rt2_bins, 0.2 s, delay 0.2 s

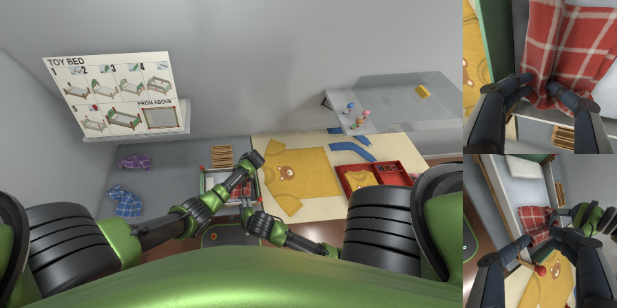R 263 -64 168, 75 15 -65, 67 -17 73, 30, tips 0 -24 146, 12 23 146, -12 23 147. L 413 -97 80, 0 -18 -98, -1 98 -18, 23, tips 0 21 145, 12 -19 146, -12 -19 147. Base. Camera 96 -6 975, 47 -3 -88, -6 -100 0

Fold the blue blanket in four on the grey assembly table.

0 128 128 128 128 128 128 194 128 128 128 128 128 128 128 128 128 128 127 128 135 129 128 202 128 128 128 128 128 128 128 128 128 128 128 128
